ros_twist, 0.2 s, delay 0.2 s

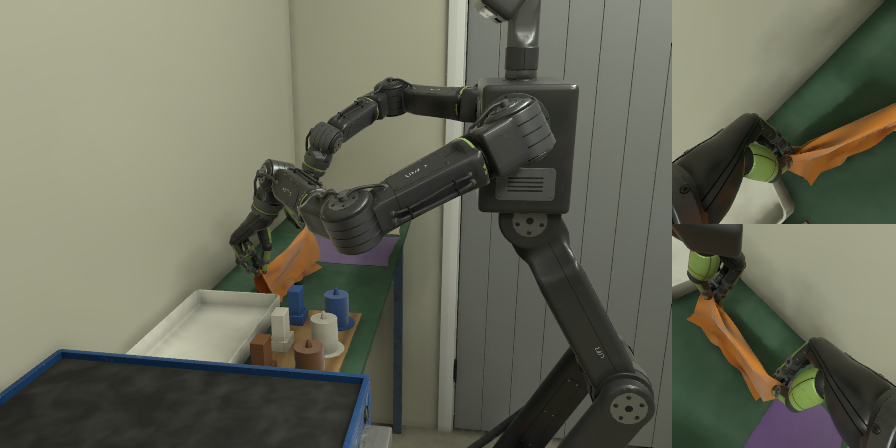R 507 -107 113, -21 -2 -98, 97 11 -22, 0, tips 16 31 124, 24 46 124, 7 47 125, -10 43 56, -22 42 51. L 560 86 71, -20 3 -98, -96 18 20, 0, tips 14 -41 123, 23 -52 126, 2 -50 123, -10 -43 56, -22 -42 51. Base. Camera 150 1289 532, 19 -94 -28, -98 -19 -2

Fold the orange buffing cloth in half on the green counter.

right_twist: {linear: {x: 0.002, y: -0.001, z: -0.011}, angular: {x: 0.00, y: 0.00, z: 0.00}}
right_gripper: {position: 0.000}
right_thumb: {thumb_x: 0.000, thumb_y: 0.000, thumb_z: 0.000}
right_index: {index_x: 0.000, index_y: 0.000, index_z: 0.000}
right_middle: {middle_x: 0.000, middle_y: 0.000, middle_z: 0.000}
right_ring: {ring_x: 0.000, ring_y: 0.000, ring_z: 0.000}
right_little: {little_x: 0.000, little_y: 0.000, little_z: 0.000}
left_twist: {linear: {x: 0.000, y: 0.000, z: 0.000}, angular: {x: 0.00, y: 0.00, z: 0.00}}
left_gripper: {position: 0.000}
left_thumb: {thumb_x: 0.000, thumb_y: 0.000, thumb_z: 0.000}
left_index: {index_x: 0.000, index_y: 0.000, index_z: 0.000}
left_middle: {middle_x: 0.000, middle_y: 0.000, middle_z: 0.000}
left_ring: {ring_x: 0.000, ring_y: 0.000, ring_z: 0.000}
left_little: {little_x: 0.000, little_y: 0.000, little_z: 0.000}
cmd_vel: {linear: {x: 0.000, y: 0.000}, angular: {z: 0.00}}
